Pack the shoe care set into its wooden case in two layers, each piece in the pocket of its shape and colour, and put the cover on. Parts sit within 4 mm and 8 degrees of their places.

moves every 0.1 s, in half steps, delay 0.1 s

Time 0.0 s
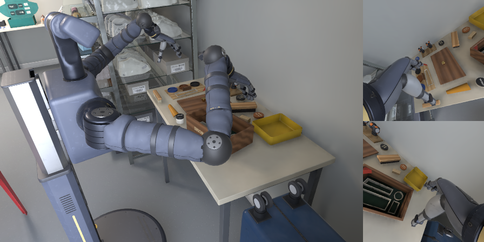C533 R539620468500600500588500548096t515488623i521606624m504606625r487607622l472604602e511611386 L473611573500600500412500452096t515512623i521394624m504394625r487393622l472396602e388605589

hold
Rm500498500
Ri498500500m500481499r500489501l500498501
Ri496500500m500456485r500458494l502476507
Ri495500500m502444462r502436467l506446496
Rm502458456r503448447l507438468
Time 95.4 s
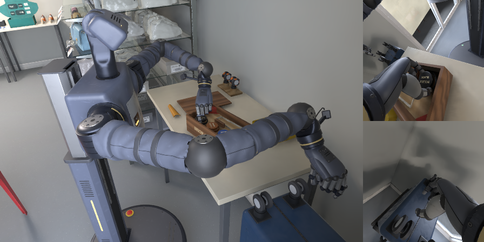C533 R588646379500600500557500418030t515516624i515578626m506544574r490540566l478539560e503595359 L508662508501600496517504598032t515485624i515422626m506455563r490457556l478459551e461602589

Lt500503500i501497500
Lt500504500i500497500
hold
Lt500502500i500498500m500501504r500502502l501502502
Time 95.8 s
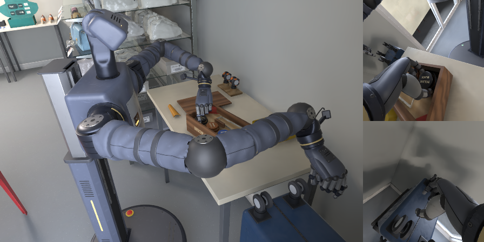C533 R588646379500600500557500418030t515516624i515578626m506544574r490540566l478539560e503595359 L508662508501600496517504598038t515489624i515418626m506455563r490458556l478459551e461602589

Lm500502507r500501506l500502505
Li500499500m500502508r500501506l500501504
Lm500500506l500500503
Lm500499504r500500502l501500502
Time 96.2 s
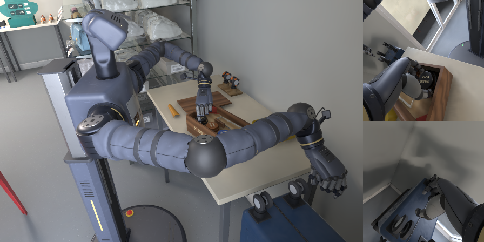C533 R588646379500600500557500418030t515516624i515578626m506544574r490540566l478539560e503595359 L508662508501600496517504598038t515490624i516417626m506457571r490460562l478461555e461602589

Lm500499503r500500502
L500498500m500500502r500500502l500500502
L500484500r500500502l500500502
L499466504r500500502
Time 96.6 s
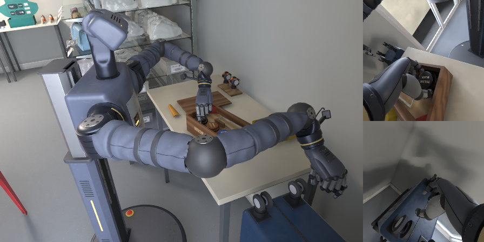C533 R588646379500600500557500418030t515516624i515578626m506544574r490540566l478539560e503595359 L508660508502600496517504598038t515490624i515417626m506456574r490460564l478461558e461602589

L491452516500496500500l500500502
L479450531499492497500
L463468555499486496500
L448490574501480496500
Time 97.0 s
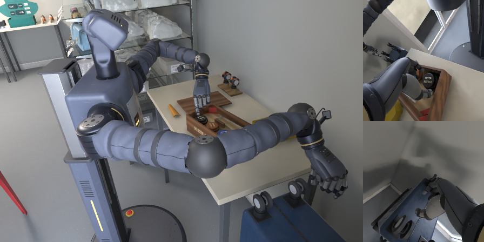C533 R588646379500600500557500418030t515516624i515578626m506544574r490540566l478539560e503595359 L504651515504600495511504599038t515490624i515417626m506456574r490460566l478461560e449603592

L441506582501478498500
L443512582501478498500e367548496
L444518581501478496500
L445520579501478496500
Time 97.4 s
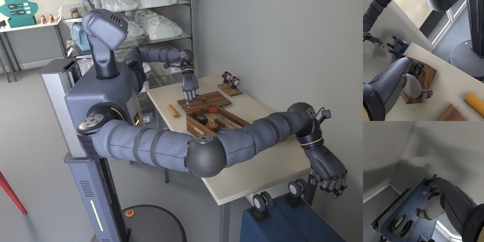C533 R588646379500600500557500418030t515516624i515578626m506544574r490540566l478539560e503595359 L492653533508600496494504600038t515490624i515417626m506456574r490460566l478461560e419613591

L445522579503478497500
L447524579503478497500e393532454
L447528579501478496500e406530448
L448530575501480498500e416520449
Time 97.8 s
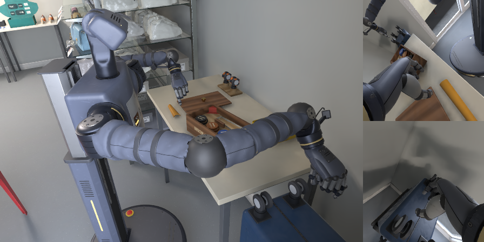C533 R588646379500600500557500418030t515516624i515578626m506544574r490540566l478539560e503595359 L479659550511599499477504597038t515490624i515417626m506456574r490460566l478461560e395621581

L459526560503484499500e442514460
L472520541503488499500
L486514525
L494508511502496501500
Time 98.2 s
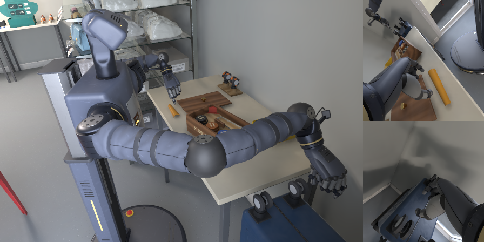C533 R588646379500600500557500418030t515516624i515578626m506544574r490540566l478539560e503595359 L472664561512599501468503595038t515490624i515417626m506456574r490460566l478461560e385623574

L499502504
hold
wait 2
Lt500501501i500497500m500500501
Lt500512500i500485497m499496512r500501505l501500501
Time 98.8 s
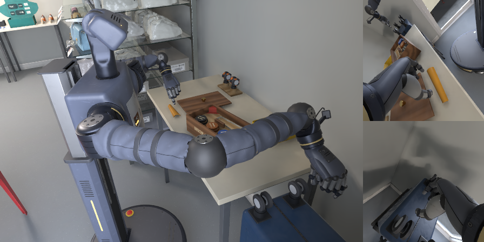C533 R588646379500600500557500418030t515516624i515578626m506544574r490540566l478539560e503595359 L472664561512599502467502594039t515490624i515416626m506456574r490460566l478461560e385623574

Lt498527496i502473493m498475533r498491529l501502514
Lt499538488i505465487m498435538r496457548l497480540
Lt499533484i505469485m499421521r496421537l492438539
Lt501521485i504479487m500441502r497420511l488416511
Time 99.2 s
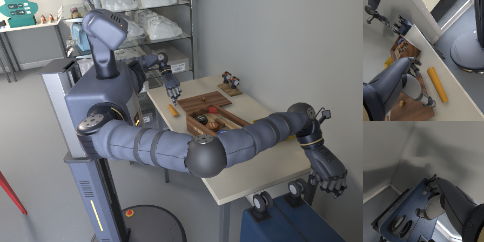C533 R588646379500600500557500418030t515516624i515578626m506544574r490540566l478539560e503595359 L472664561512599502467502594096t514527616i519381614m504401617r486423615l476443600e385623574

Lt500509491i502490493m500473494r501454494l493436488
Lt501504495m500489495r502483493l499471482
Lt501501498r502492495l501491491
L500508500t501496504i500504504m500503503r500500501l502500500
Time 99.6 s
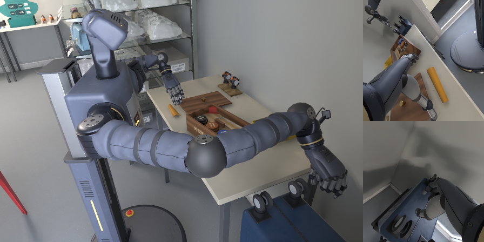C533 R588646379500600500557500418030t515516624i515578626m506544574r490540566l478539560e503595359 L472664561512599502467502594096t515537606i521371607m504371609r488373608l470378587e385623574

L499524497t500495505m500504504
L498534499i500505504m500505504
L500536500t500497503i500501501m500500501
L500540500t500498501i500502501m500501500e499514496
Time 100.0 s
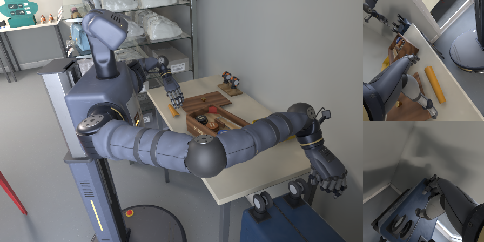C533 R588646379500600500557500418030t515516624i515578626m506544574r490540566l478539560e503595359 L472670561512599502467502594096t515532611i521375611m504375613r487376609l471380589e384623574

L500550500t500500501i500501501m500501501
L500548500t500499500
L498532499t500495503i500503502m500502501
L498516499t499500500i500501500m500501500
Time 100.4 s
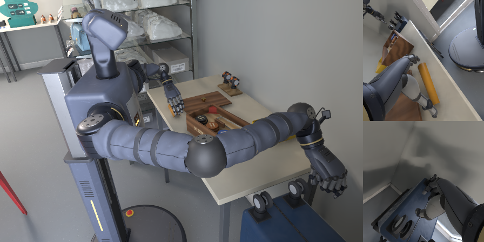C533 R588646379500600500557500418030t515516624i515578626m506544574r490540566l478539560e503595359 L472680561512599502467502594096t515530612i521377612m504376614r487376610l471380589e385625573

L501508498t500496502i500503501m500501500
Lt500502499i500499500m500499500
L500500500t500498501i500501501m500500501r500502502l501502503
Lt500498502r500505505l501505505
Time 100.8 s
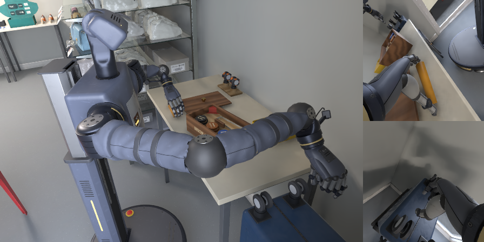C533 R588646379500600500557500418030t515516624i515578626m506544574r490540566l478539560e503595359 L472681561512599502467502594096t515528613i521378613m504376614r487376610l471380589e385625573

Lt500502499i500499499m500499500r501500500l500499500
Li500498499m500499499r500498499
Lt500499500i500502502m500504503r500505503l500504503
Lt500491506i500511508m500513509r500511508l500505505
